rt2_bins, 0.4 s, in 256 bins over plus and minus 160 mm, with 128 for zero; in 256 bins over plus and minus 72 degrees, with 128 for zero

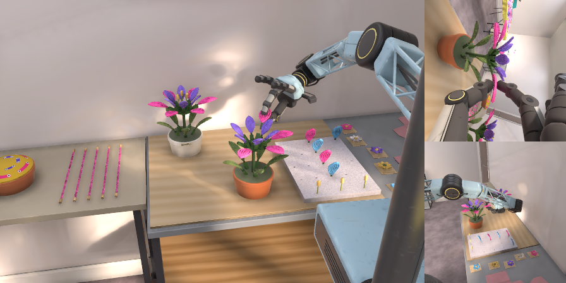R 786 203 232, -67 70 -25, -23 12 96, 3, tips 0 -15 176, 30 121 160, 0 11 178, -30 120 160. Camera -433 467 864, 86 -6 -51, -9 -100 -3

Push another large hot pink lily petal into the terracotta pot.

0 125 130 125 130 129 128 253 128 128 128 128 128 128 128 128 128 128 128 128
